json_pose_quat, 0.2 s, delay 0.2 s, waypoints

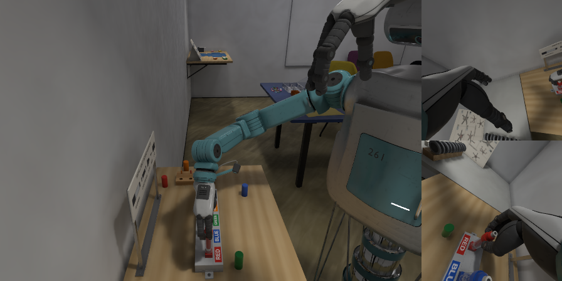R 549 -226 923, -3 4 -100, 69 72 0, 17, tips 16 29 124, 24 61 125, 7 60 125. L 471 27 1383, 0 0 -100, -100 0 0, 96, tips 15 12 123, 21 -106 124, 4 -106 125. Base. Camera 834 252 1465, -48 -77 -43, -85 53 -1
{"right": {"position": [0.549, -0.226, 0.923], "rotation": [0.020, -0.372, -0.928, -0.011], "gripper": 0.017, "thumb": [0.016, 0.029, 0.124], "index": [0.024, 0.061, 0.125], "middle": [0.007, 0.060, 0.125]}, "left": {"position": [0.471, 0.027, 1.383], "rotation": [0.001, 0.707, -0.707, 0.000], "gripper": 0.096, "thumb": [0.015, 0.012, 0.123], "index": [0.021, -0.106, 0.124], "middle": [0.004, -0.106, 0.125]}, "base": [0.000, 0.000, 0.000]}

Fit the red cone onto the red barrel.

{"right": {"position": [0.550, -0.227, 0.922], "rotation": [0.011, -0.711, -0.703, -0.021], "gripper": 0.002, "thumb": [0.018, 0.041, 0.120], "index": [0.022, 0.054, 0.122], "middle": [0.006, 0.056, 0.123]}, "left": {"position": [0.472, 0.027, 1.383], "rotation": [0.000, 0.707, -0.707, 0.000]}}
